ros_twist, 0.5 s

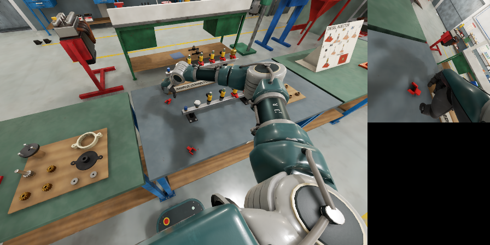R 696 -173 53, 11 -18 -98, 83 56 -1, 29, tips 15 16 124, 15 77 125, 6 43 74, -10 40 66, -22 39 59. Base. Camera 123 -31 554, 55 -22 -80, -37 -93 0

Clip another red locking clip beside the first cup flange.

twist: {linear: {x: 0.007, y: 0.018, z: -0.061}, angular: {x: 0.00, y: 0.01, z: -0.06}}
gripper: {position: 0.018}
thumb: {thumb_x: 0.000, thumb_y: 0.016, thumb_z: 0.000}
index: {index_x: 0.000, index_y: -0.015, index_z: 0.000}
middle: {middle_x: 0.000, middle_y: 0.000, middle_z: 0.000}
ring: {ring_x: 0.000, ring_y: 0.000, ring_z: 0.000}
little: {little_x: 0.000, little_y: 0.000, little_z: 0.000}
cmd_vel: {linear: {x: 0.000, y: 0.000}, angular: {z: 0.000}}
